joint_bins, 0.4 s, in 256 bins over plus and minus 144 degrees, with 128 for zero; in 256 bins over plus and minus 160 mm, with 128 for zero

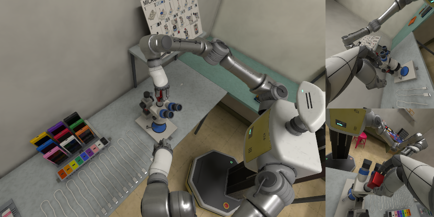R joints 106 31 -64 56 136 -102 -72, 639 6 365, 2 0 -100, -69 72 -2, 42, tips 14 21 134, 26 78 136, 7 79 136, -11 44 70. L joints 37 61 12 117 117 -81 -39, 547 279 339, 37 -40 -84, 6 91 -41, 48, tips 13 -19 134, 25 -83 135, 7 -83 135, -11 -44 71. Torso joints 680. Base. Camera 501 491 995, 13 -54 -83, -94 -34 7

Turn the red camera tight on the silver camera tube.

128 137 123 143 127 146 147 64 129 134 126 128 124 127 128 125 128 128 128 126 128 128 128 128 128 128 128 117 128 128 128 128 128 128 128 128 128 128 128 128 128 128 128 128
